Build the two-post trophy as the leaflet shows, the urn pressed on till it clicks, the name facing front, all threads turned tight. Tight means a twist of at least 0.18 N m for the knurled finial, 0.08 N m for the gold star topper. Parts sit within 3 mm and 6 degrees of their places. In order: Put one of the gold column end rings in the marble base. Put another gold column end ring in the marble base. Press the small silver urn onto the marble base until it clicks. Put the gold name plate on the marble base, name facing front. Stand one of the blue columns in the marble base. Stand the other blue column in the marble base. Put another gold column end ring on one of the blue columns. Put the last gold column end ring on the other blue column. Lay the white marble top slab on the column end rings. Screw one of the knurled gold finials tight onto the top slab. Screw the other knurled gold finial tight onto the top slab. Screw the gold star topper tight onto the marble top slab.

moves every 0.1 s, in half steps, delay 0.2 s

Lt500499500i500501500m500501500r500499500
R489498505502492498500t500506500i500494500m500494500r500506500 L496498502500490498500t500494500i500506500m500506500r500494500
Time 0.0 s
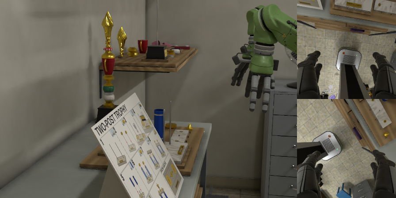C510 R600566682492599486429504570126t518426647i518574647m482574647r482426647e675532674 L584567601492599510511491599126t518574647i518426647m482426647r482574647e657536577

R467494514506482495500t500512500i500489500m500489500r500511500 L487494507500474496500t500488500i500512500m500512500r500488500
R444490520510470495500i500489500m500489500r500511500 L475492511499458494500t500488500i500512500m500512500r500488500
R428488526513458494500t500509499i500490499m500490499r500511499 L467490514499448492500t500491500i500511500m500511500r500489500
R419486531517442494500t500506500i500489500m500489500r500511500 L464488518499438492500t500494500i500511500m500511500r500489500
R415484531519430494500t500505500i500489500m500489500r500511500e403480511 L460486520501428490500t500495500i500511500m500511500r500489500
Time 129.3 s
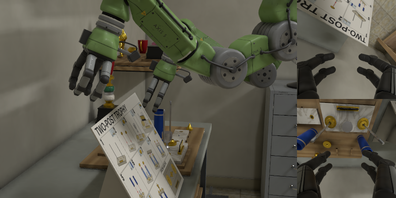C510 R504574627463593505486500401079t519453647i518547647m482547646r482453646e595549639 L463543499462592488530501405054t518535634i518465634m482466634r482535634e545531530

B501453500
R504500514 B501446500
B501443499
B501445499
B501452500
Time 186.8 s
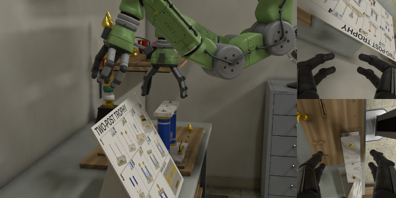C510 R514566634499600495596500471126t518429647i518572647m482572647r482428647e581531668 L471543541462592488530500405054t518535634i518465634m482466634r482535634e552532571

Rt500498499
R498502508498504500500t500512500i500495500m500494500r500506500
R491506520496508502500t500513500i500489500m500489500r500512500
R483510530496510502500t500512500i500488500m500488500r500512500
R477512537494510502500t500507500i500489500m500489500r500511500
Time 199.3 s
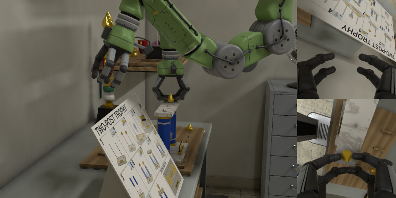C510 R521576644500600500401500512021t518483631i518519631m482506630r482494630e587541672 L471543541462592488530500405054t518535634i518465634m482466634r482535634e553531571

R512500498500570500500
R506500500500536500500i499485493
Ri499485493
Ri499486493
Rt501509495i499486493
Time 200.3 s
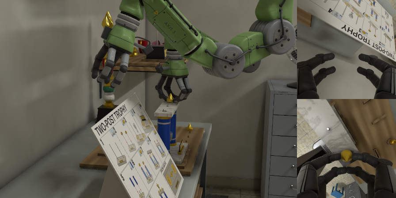C510 R523576643500600500427500568022t518481631i518519631m482506630r482494630e589541673 L471543541462592488530500405054t518535634i518465634m482466634r482535634e553531571

R498502506500470500500t500498500i500502500m500502500r500498500
R494502506500442500500t500495500i500506500m500507500r500493500
R488500506500414500500t500492501i500507500m500515500r500486500
R486500506498396500500t501495500i500505499r500487500
R484500504498386500500t501500499
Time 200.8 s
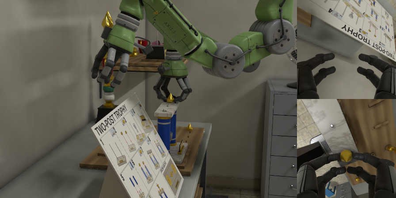C510 R522577644500600501410500543030t518477631i518524631m482511630r482489630e588540673 L471543541462592488530500405054t518535634i518465634m482466634r482535634e553531571

R486500500500384502500t500502500i500499499
R486500496500384502500t500497500i500496500r500498500
R488500492500382500500t500501500
R490498488500384500500t500505499i500498499m500497499r500503499
R494498486500384500500t500509498i500496498m500493497r500507497
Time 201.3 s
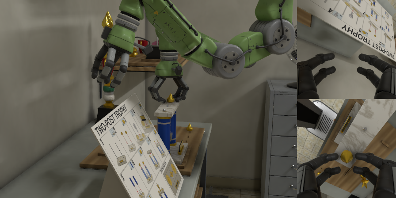C510 R518577644500600500418500442035t518474631i518525630m482523631r482478631e586535672 L471543541462592488530500405054t518535634i518465634m482466634r482535634e553531571

R496498486500384500500i500495497m500491496r500508496
R500498484498384502500t500498501i500500501m500503501r500497501
R504498484498384502500
R508500486500382500500t500496502
R512500488500384500500t500499500m500503501
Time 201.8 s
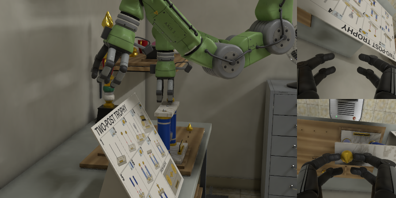C510 R516577640500600500512500401027t518479630i518522629m482518629r482482629e585531670 L471543541462592488530500405054t518535634i518465634m482466634r482535634e553531571

R516498488500384500500
R518498490500384500500
R518500494500384500500
R518500500500384500500
R520498501500382500500
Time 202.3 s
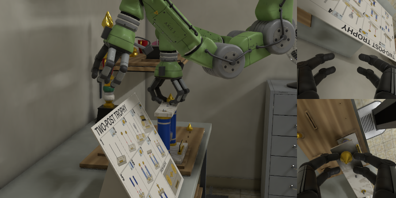C510 R519577636500600500593500464030t518477630i518523630m482523630r482477631e587526670 L471543541462592488530500405054t518535634i518465634m482466634r482535634e553531571

R520498505500382500500e516502508
R518500510498384500500e514512508
R516500514500384500500e512510508
R512498516500384500500e510504508
R510500516500384500500e508502508
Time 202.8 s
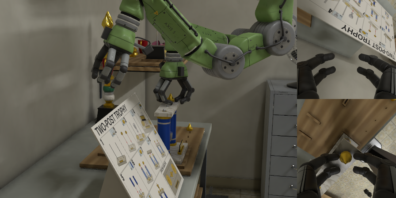C510 R523577637500600500568500573030t518477630i518523630m482523630r482477631e591526672 L471543541461592488530500405054t518535634i518465634m482466634r482535634e552532571

R506500518500384500500e506502506
R504500520500384500500e504504506
R500498518500386500500e500500504
R498498516500402500500e498498502
R496500512500424500500e496500500
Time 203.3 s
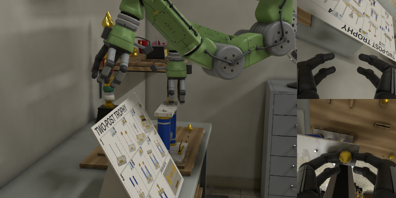C510 R524577641500600500478500598030t518477630i518523630m482523630r482477631e593527674 L471543541462592488530500405054t518535634i518465634m482466634r482535634e552532571

R498500506500458500500e496500500
R500498502500486500500
hold
hold
Rt500504500i500497500m500497500r500503500
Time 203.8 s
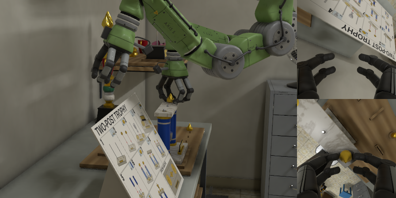C510 R523577643500600500437500578030t518477630i518523630m482523630r482477631e593527674 L471543541462592488530500405054t518535634i518465634m482466634r482535634e552532571

Rt500509500i500492500m500492500r500508500
R502500502500502500500t500511500i500488500m500488500r500512500
R502500502500506500500t500503498i500496497m500495497r500505497
R504500500500528500500t500508493i500487491m500490492r500511492
R506502496500556500500t500514489i500478484m500484487r500516487
R506500490500584500500t500516490i500477485m500484489r500516489
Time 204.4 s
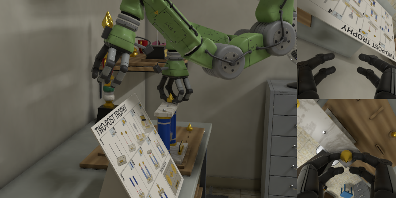C510 R524577643500600500444500583022t518481631i518519630m482513628r482487628e593527674 L471543541461592488530500405054t518535634i518465634m482466634r482535634e552532571

R506496488500604502500t500519491i500475486m500487494r500513494
R502496486500614502500
R498498486500616500500t500519490
R494498488500616500500i500475485
R492498490500616500500
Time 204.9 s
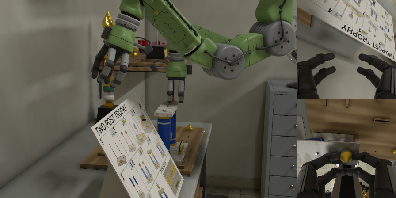C510 R524577638500600500532500595020t518482631i518518630m482506625r482494625e591532673 L471543540461592488530500405054t518535634i518465634m482466634r482535634e552532571

R488500492500616500500t500517490i500476486m500490494r500510494
R486500496500616500500i500477487m500491495r500509494
R486498500500616500500t500516491i500478487
R486498502500616500500m500492495r500508495e482504492
R486500506500616500500t500515491i500479488m500493496e486498496
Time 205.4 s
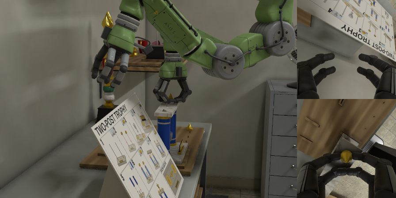C510 R521577635500600500598500519020t519482631i518518630m482506625r482494625e586537670 L471543541462592488530500405054t518535634i518465634m482466634r482535634e552532571

R486500510500616500500r500507495e486496498
R488498514500616500500e490500498
R490498516500616500500t499514492r500507496e492502500
R494498518500616500500e496500502
R497498520500616500500e498500504
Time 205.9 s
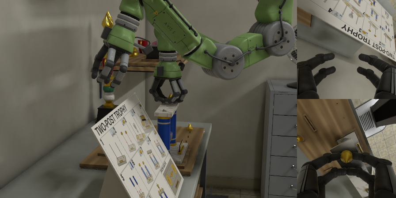C510 R516577637500600500564500423020t519482630i518519630m482506625r482494625e583537669 L471543541462592488530500405054t518535634i518465634m482466634r482535634e552532571

R501498520500616500500e502500506
R503498522500616500500e504500508
R507498520500614500500e508500508
R510498520500614502500e510502508
R514498518500616502500e512502508
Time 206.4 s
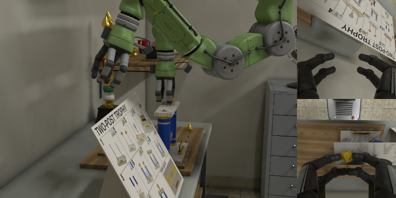C510 R516577642500600500454500411020t517482630i518519631m482506625r482494625e584537671 L471543541462592488530500405054t518535634i518465634m482466634r482535634e552532571

R516498514500614500500e512502508
R518498512498614500500e510500508
R518498508500614500500e512502506
R520498503500616500500e510506504
R520498499500612500500
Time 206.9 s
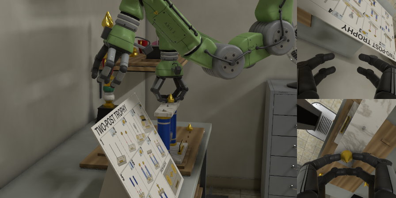C510 R519577645500600500401500486020t517482630i518519631m482506625r482494625e588537673 L471543541462592488530500405054t518535634i518465634m482466634r482535634e553532571

R516498498500596500500
R512498498500574500500
R508500500500542500500t501515492i499478487r500508495
hold
R500498502500502500500
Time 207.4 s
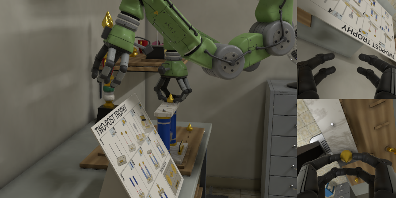C510 R523577644500600500419500559020t518482630i518519631m482506625r482494625e589541673 L471543541461592488530500405054t518535634i518465634m482466634r482535634e552532571

hold
hold
hold
Rt500508496i499487494m500496498r500504498
Rt500501500i500498500m500499500r500501500
Rt500499500i500501500m500501500r500499500
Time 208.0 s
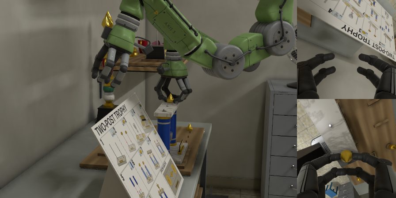C510 R523577644500600500419500559021t518481631i518519631m482506625r482494626e589540673 L471543541462592488530500405054t518535634i518465634m482466634r482535634e552532571

R502500502500494502500t500499500m500502500r500498500
R498500504500470500500t500499499i500502499
R494500506500444500500t500498500i500502500m500503500r500497500
R490500506500416500500t500494500i500507500m500511502r500489502
R486500506500396500500i500505500m500512504r500488503
R486500502500386500500i500502500m500511504r500489504e492474498 Le498502500
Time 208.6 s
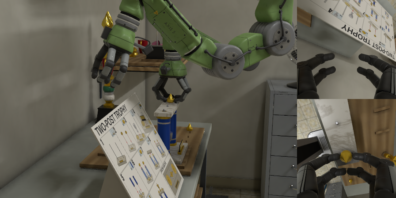C510 R521577644500600500403500524028t518478631i518522631m482510626r482490626e588539673 L471543541462592488530500405054t518535634i518465634m482466634r482535634e552532571

R486500498500384500500m500507503r500493503
R488500494500384500500t501499501i500499500
R488500490498386500500t501500500
R492500486498386500500t501501500
R494498486500384502500t500501500m500501501
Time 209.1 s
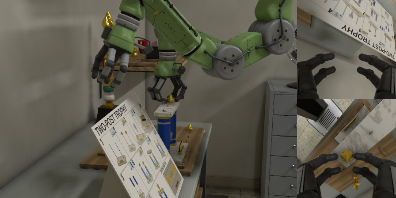C510 R517577643500600500431500427034t519474631i518524630m482522630r482478630e586533672 L471543541462592488530500405054t518535634i518465634m482466634r482535634e552532571

R498498486500384502500t500501500r500499500
R502498484500384500500t500501500i500499500
R506498484500384500500t500502500
R510500486500386500500
R512500488500386500500
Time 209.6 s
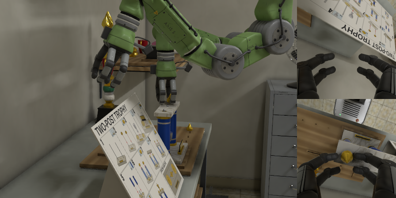C510 R516577639500600500532500405032t519476631i518523630m482522631r482477630e585528670 L471543541462592488530500405054t518535634i518465634m482466634r482535634e552532571

R516498488500384500500m500501500
R518498492498384500500
R518498496498386500500e512496504
R518500500500386502500e512504504
R520500503500384500500e514506506
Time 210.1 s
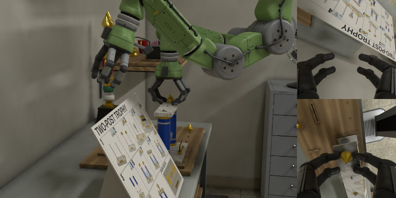C510 R519577636500600500598500482030t519477631i518523630m482523630r482477630e587525671 L471543541462592488530500405054t518535634i518465634m482466634r482535634e552532571

R520498507500384500500e514506506
R518498510500386500500e512508508
R514500512500384500500e512506508
R512500516500384500500e510504508
R508498518500384500500e508502508
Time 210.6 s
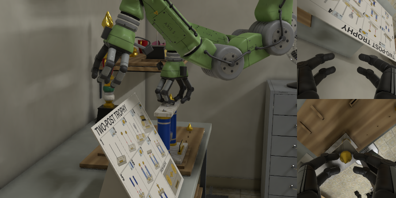C510 R523577637500600500563500578030t519477631i518523630m482523630r482477630e591527672 L471543541462592488530500405054t518535634i518465634m482466634r482535634e552532571

R506498518500384500500e506504506
R502500520500384500500e504500506
R499500520500388500500e500500504
R496498514500404500500
R496498510500426500500
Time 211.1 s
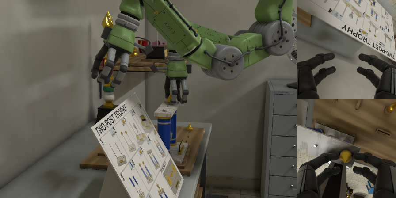C510 R524577642500600500463500593030t519477631i518523630m482523630r482477630e593527674 L471543541462592488530500405054t518535634i518465634m482466634r482535634e552532571

R498498506500458500500
R502500504
R502500502500498500500
hold
hold
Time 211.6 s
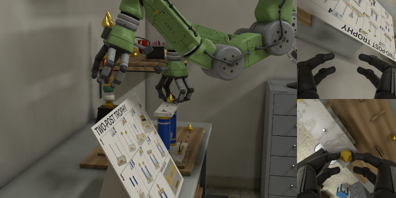C510 R523577643500600500433500574030t519477631i518523630m482523630r482477630e593526674 L471543541462592488530500405054t518535634i518465634m482466634r482535634e552532571

Rt500503500i500497500m500497500r500502500
Rt500508500i500492500m500492500r500508500
R502498502500502502500t500512500i500488500m500488500r500512500
R504498502500506502500t500502498i500495498m500496498r500505498
R504500500500528500500t499507494i500487491m500490493r500510493
R506502496500556498500t499513489i500478483m500484487r500516487
R508500490500586500500t500515490i500478484m500483488r500516488
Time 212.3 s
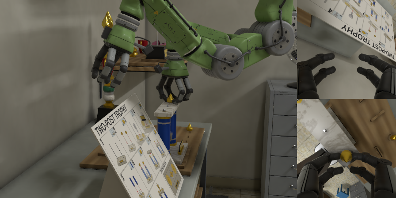C510 R524576643500600500436500577022t519481632i518519632m482514629r482486629e593526674 L471543541461592488530500405054t518535634i518465634m482466634r482535634e552532571

R508496486500604502500t501519491i500475486m500486493r500514493
R504496486500614502500
R500496484500616500500r500511495
R496498486500616500500t499518489i500475484r500512493
R492500488500616500500
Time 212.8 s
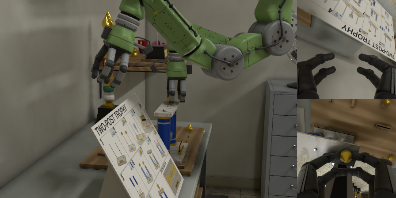C510 R525577639500600500517500598020t519482630i518518630m482506625r482494624e592531673 L471543541461592488530500405054t518535634i518465634m482466634r482535634e552532571

R490500492500616500500t499517490i500475484m500489493r500511494
R488498494500616500500t500515491i500478486m500491494r500508495
R486498498500616500500t500514492i500479488m500492496r500507496
R484498500500616502500t500513493i500480489m500494497r500506497
R484498504500616502500m500494496e482508494
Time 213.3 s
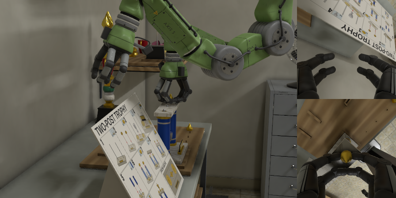C510 R521577636500600500595500532020t518482631i518518630m482506625r482494625e587536670 L471543541462592488530500405054t518535634i518465634m482466634r482535634e552532571

R486498508500616500500e486498496
R486500512500616500500i500481489r500505497e486496500
R488500514500616500500e490498500
R492498518500616500500t500512493m500495497e494500504
R495498520500614500500e496500504
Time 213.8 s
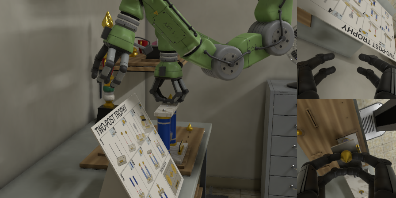C510 R517577637500600500573500432020t518482631i518518631m482506626r482494625e583537669 L471543541462592488530500405054t518535634i518465634m482466634r482535634e552532571

R499500520500614500500e500502506
R502498520500616502500e504500508
R506498520500616502500e506502508
R508500520500616500500t501513493i499480488m500494496e506502508
R512500518500616500500e508500508
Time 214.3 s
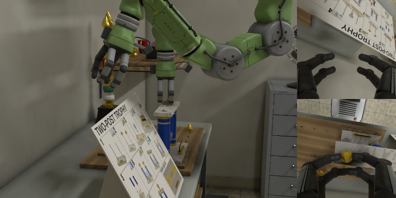C510 R516577642500600500466500406020t518482631i518518631m482506626r482494625e584537671 L471543541462592488530500405054t518535634i518465634m482466634r482535634e552532571

R516498516500614500500e514496510 Le500500500
R518498512500614500500e516496508 Le498502500
R518500508500616500500e512506506
R520498504500616502500e512516504 Le500498502
R520498502500612502500e510516502
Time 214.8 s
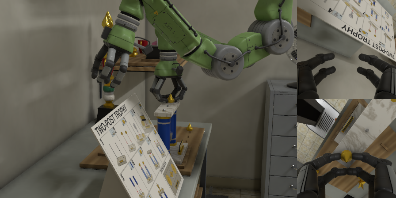C510 R519577645500600500403500474020t519482631i518518631m482506626r482494625e587537673 L471543541462592488530500405054t518535634i518465634m482466634r482535634e552533571

R516500498500596500500
R512498498498574500500
R508498500498542500500
R504498502500516500500i499479488m500493496r500506497
hold
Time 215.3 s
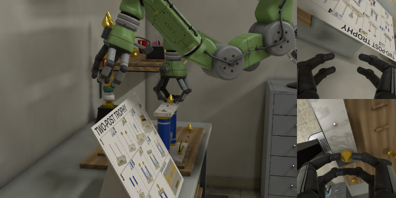C510 R523577644500600500417500556020t519482631i518518631m482506626r482494625e589541673 L471543541462592488530500405054t518535634i518465634m482466634r482535634e552532571

hold
Rt500510495i499484491m500495497r500505497
Rt500503499i500494498m500498499r500502499
R500500502500496500500t500499500i500500501m500501500r500499500
R500500502500492500500t500499500i500501500
R498500504498470500500t500499500i500502500m500502500r500498500
R494500506498444500500t500498500i500502500m500502500r500498500
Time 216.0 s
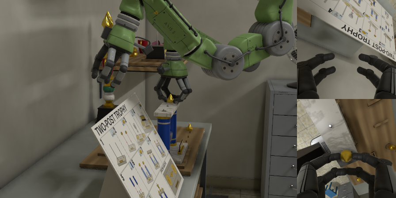C510 R523577644500600500418500558022t519480631i518519631m482507626r482493626e589540673 L471543541461592488530500405054t518535634i518465634m482466634r482535634e552532571

R490500506500416500500t500495500i500505499m500508501r500492501
R486500504500396502500t500494501i500507500m500512503r500488503
R486500500500386500500i500506500m500512504r500488504
R486500498500384500500t499497501i500502500r500491503
R486500494500384500500i500499500m500505502r500495502
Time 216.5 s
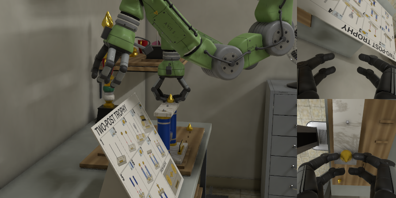C510 R520577645500600500400500492033t519476631i518525631m482516628r482485627e587537673 L471543541462592488530500405054t518535634i518465634m482466634r482535634e552532571

R488500492500386502500t499499500i500498500e492474496 Le498502500
R492500488500386502500t500500499i500498500
R494500486500384502500t500501499i500498500
R498500484500384500500
R502498484500386500500t500502500
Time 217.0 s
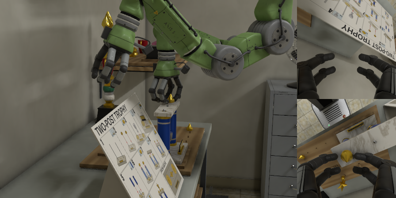C510 R516577642500600500459500409034t518474630i518524630m482522630r482478630e585531671 L471543541462592488530500405054t518535634i518465634m482466634r482535634e552533571

R508498484498384500500t500503500
R510498486498384500500
R512498488500386500500
R516500490500386502500
R518500492500384502500
